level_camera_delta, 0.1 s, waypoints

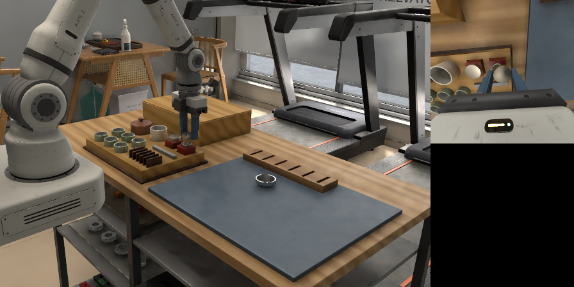R -68 455 1288, 0 100 0, 66 0 -75, 40. Base. Camera 554, 1 35 94, 100 -2 0

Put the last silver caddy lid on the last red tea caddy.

R492512509500501500489 B501500500
